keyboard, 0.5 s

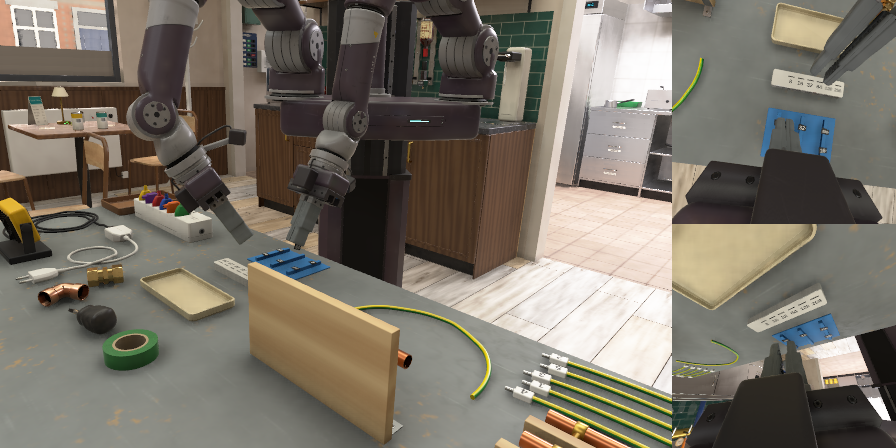R -149 255 761, 54 83 13, -35 9 93, 10. L -59 271 795, -35 87 -34, -71 -1 71, 0. Camera 336, 1 30 96, 100 -3 0

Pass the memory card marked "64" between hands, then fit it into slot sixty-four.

R> d21 f6 w4 i1 q2 l1 L> d2 r20 k13 e6 j13 x1
